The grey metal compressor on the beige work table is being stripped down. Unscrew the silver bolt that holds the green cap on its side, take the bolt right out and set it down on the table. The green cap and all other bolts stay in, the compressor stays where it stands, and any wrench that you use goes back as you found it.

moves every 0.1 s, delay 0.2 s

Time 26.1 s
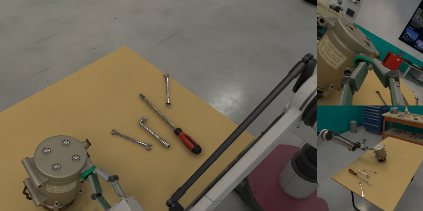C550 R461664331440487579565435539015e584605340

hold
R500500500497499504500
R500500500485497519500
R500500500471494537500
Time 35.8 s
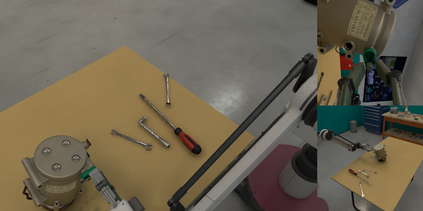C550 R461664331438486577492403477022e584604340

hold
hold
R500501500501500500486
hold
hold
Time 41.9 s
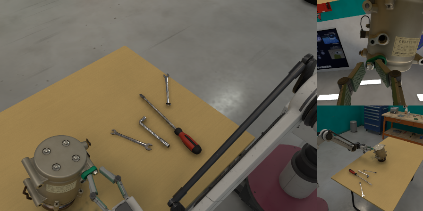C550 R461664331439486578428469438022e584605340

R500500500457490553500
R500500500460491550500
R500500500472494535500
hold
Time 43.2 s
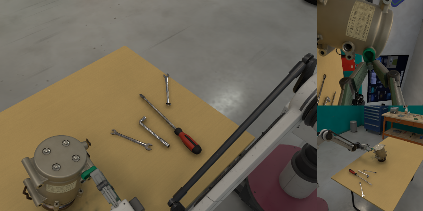C550 R461664331438486578493403477012e584605340

hold
R500500500503500497495
R500500500515503481500
R500500500529507464500
R500500500539509451500
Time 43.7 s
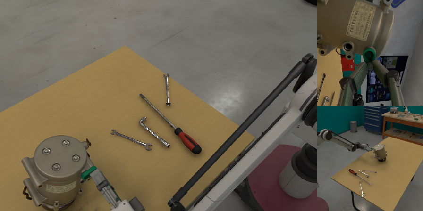C550 R461664331438486577486405471012e584604340

R500500499542509447500
R500500500543509446500
R500500500543510447500
R500500500543510447500
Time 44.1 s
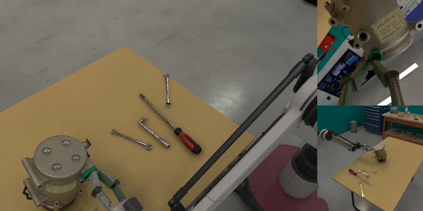C550 R461664330438486577430466437012e584604340

R500500500543510446500
R500500500543510446500
R500500500543510446500
R500500500543510446500
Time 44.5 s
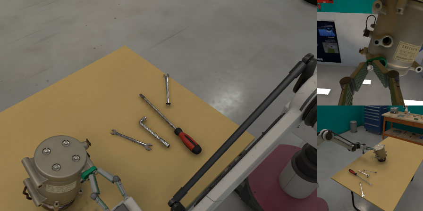C550 R461664330438486577428549451012e584604340

R500500500543510446500
R500500500543510447500
R500501500543510447500
R500501500543510446500
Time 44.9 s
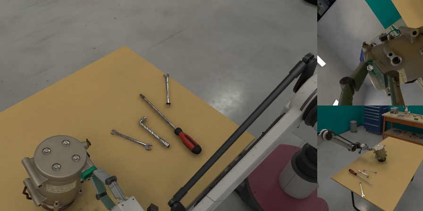C550 R461664330438486577470595493012e584604340

R500500500543510446500
R500500500542510446500
R500500500542510446500
R500500500543509446500
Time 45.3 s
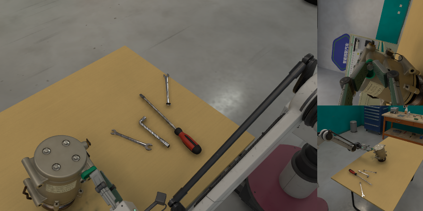C550 R461664330439486578536582544012e584605340

R500500500543509446500
R500500500543509447500
R499500500543510447500
R500500500543510446500
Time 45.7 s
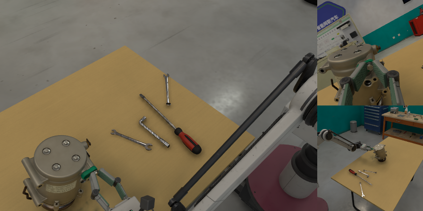C550 R461664330438486577577511563012e584604340

R500500500541509449500
R500500500528506465500
R500500500514503483510
hold
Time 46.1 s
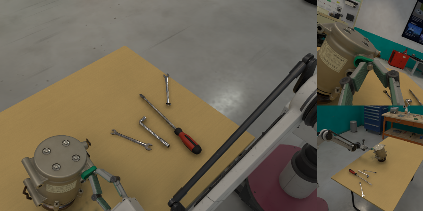C550 R461664330438486577567439542012e584604340

hold
hold
R500500500497499503500
R500500500485496519500
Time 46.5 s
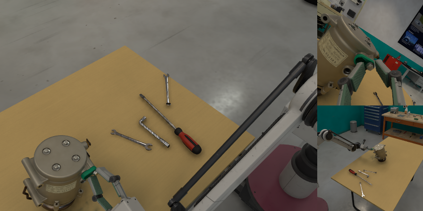C550 R461664330438486578564434539022e584605340

R500500500471493536500
R500501500461491548500
R500500500458491552500
R500500500457491554500
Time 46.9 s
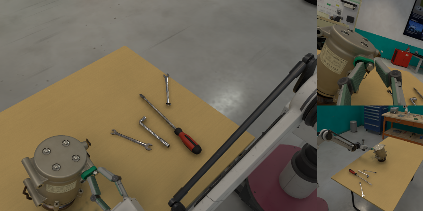C550 R461664330438486577578475558022e584604340

R500500500457491554500
R500500500457490554500
R500500500457490554500
R500500500457490554500
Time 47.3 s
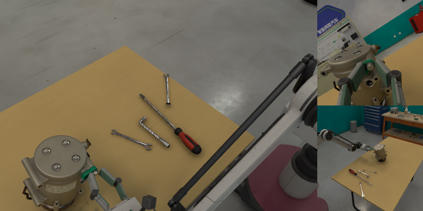C550 R461664330438486577553566554022e584605340

R500500500457490553500
R500500500457490553500
R500500500457490553500
R500500500457491554500
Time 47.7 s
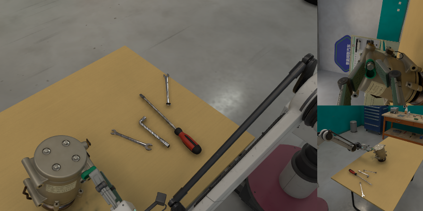C550 R461664330438486577498599516022e584604340

R500500500457491554500
R500500500457490554500
R500500500457490554500
R500500500457490553500
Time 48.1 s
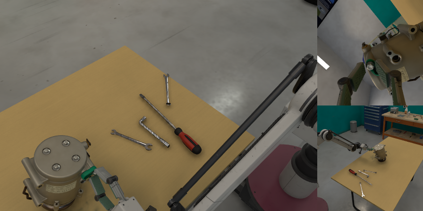C550 R461664330439486578438569464022e584605340

R500500500457490553500
R500500500457490554500
R500500500457490554500
R500500500457490554500
